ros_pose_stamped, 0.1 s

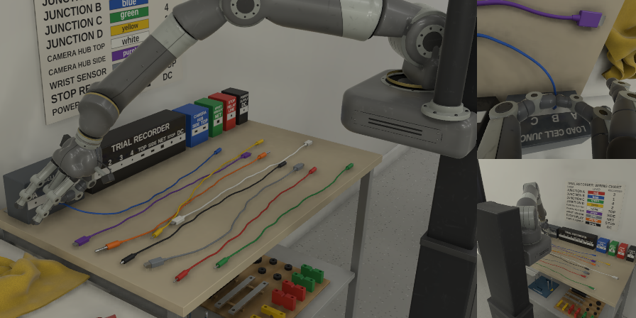R 723 451 54, 38 17 -91, -4 98 17, 0, tips 0 -12 157, 30 99 174, 0 6 159, -30 100 174. Base. Camera -388 1323 761, 52 -76 -40, -82 -58 3
pose: {position: {x: 0.7227, y: 0.4511, z: 0.0543}, orientation: {x: -0.001, y: 0.977, z: 0.088, w: 0.193}}
gripper: {position: 0.0000}
thumb: {thumb_x: 0.0000, thumb_y: -0.0122, thumb_z: 0.1571}
index: {index_x: 0.0303, index_y: 0.0991, index_z: 0.1742}
middle: {middle_x: 0.0000, middle_y: 0.0060, middle_z: 0.1589}
ring: {ring_x: -0.0303, ring_y: 0.1002, ring_z: 0.1739}
base: {forward: 0.0000, left: 0.0000, turn_left: 0.000}

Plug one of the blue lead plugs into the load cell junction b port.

pose: {position: {x: 0.7015, y: 0.4513, z: 0.0675}, orientation: {x: -0.001, y: 0.977, z: 0.087, w: 0.193}}
gripper: {position: 0.0194}
thumb: {thumb_x: 0.0000, thumb_y: -0.0234, thumb_z: 0.1591}
index: {index_x: 0.0303, index_y: 0.1189, index_z: 0.1613}
middle: {middle_x: 0.0000, middle_y: 0.0212, middle_z: 0.1603}
ring: {ring_x: -0.0303, ring_y: 0.1214, ring_z: 0.1591}
